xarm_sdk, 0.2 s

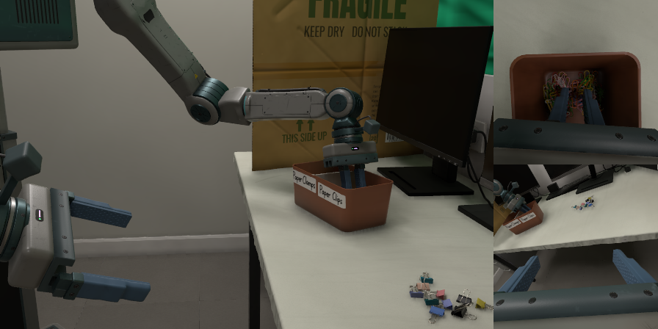R 655 -134 166, 31 86 -41, 83 -45 -33, 110. L 623 492 58, 29 -18 -94, -51 -86 0, 20. Camera 1083 -436 405, -62 74 -26, 77 64 0
right.set_servo_cartesian([655.1, -133.8, 165.7, -141.0, -58.3, 26.8])
right.set_gripper_position(850)
left.set_servo_cartesian([622.8, 492.0, 57.8, 179.8, -19.8, -30.9])
left.set_gripper_position(158)

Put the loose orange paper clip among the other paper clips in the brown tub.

right.set_servo_cartesian([655.1, -133.5, 165.7, -141.0, -58.4, 26.8])
left.set_servo_cartesian([622.2, 492.1, 59.9, 179.8, -19.8, -30.9])
